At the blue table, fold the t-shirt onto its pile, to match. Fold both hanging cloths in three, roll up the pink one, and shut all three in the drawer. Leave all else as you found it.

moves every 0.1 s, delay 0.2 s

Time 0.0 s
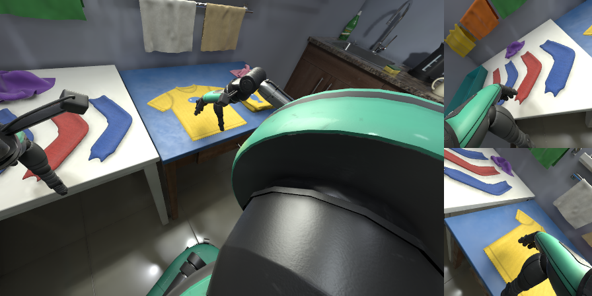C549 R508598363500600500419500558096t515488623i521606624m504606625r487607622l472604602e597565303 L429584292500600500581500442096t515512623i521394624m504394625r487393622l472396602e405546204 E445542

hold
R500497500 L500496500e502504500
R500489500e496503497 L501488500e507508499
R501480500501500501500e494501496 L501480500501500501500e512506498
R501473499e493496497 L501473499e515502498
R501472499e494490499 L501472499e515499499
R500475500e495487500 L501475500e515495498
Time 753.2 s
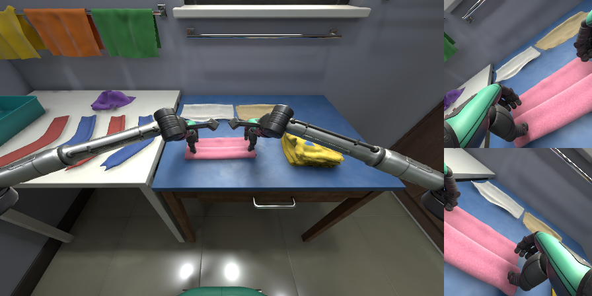C547 R527607357493599507496492600039t515519624i521573625m504573625r488574622l472576609e600560276 L476607355507599508504507400038t515480625i521427625m504427625r487427622l473425609e403557277 E500533

R501486501504500500500 L500487500504500500500
R500488500 L500489500
R500494500502500500500 L500494500502500500500
hold
R500500500 L500500500
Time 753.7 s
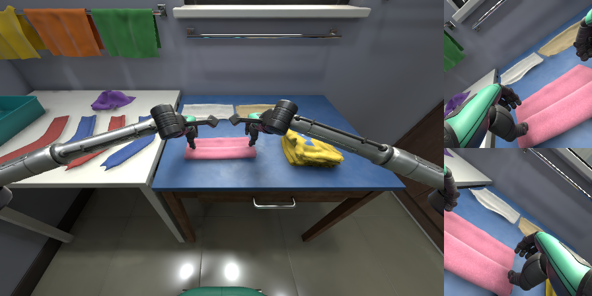C547 R527601357493599513496486599038t515520624i521573625m504573625r488574622l472576609e601558276 L476601355507599514504514401038t515480625i521427625m504427625r487427622l473425609e402556277 E500533

hold
R499500498t500497500i500504500m500504500r500503500l500504500 L500499498t500503500i500497501m500497500r500497500l500497500
R499499490501500500500t500495500i500505500m500506500r500505500l500505500 L500499490501500500500t500505500i500495501m500495500r500494500l500494500
R500499481502500500500 L500500481502500500500r500495500l500495500
R501499478502500500500m500502500 L500500478502500500500
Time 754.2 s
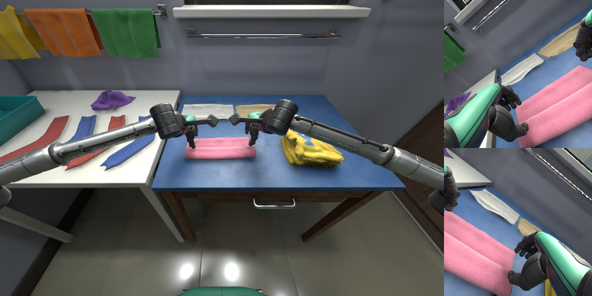C547 R527600357493599514496486599041t515519624i521575625m504575625r488576622l472578609e601558275 L476600354507599515504514401041t515481625i521425626m504425625r487425622l473423609e402556277 E500533

R501501481502500500500 L500500481502500500500
R500504486502500500500 L500503486502500500500
R499508489503500500500 L500508489503500500500e496501495
R500511491 L500511492
R500513493502500500500 L500513494502500500500
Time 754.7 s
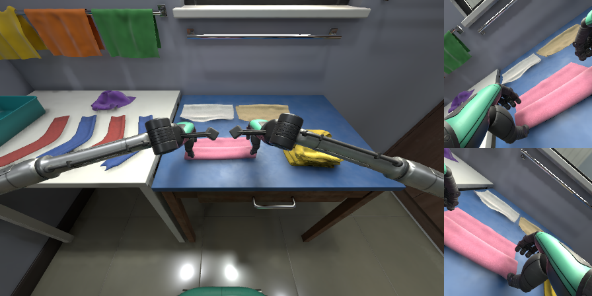C547 R527601348493598518496481598048t515515624i521578625m504578625r488579622l472580609e606560271 L476601346507598519504518402047t515484625i521422626m504422625r487421622l473419609e398557273 E500533

R500513496e502502497 L500513496
R500511498 L500512497
R500510500 L500510499
R500510499 L500510499
R500509500 L500509500
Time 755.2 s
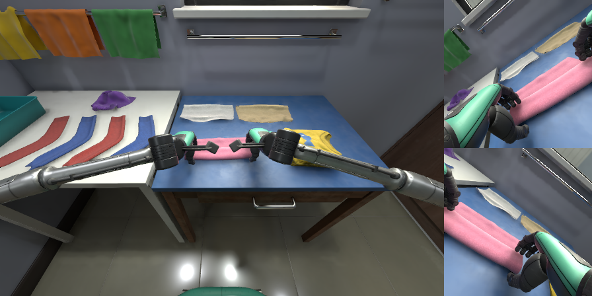C547 R527607346493598521496479598048t515515624i521578625m504578625r488579622l472580609e607562269 L476607344507598521504521402047t515485625i521422626m504422625r487421622l473419609e397559271 E500533

R500509500 L500508500
L500505500
hold
Li500500499
L500501500m501499500
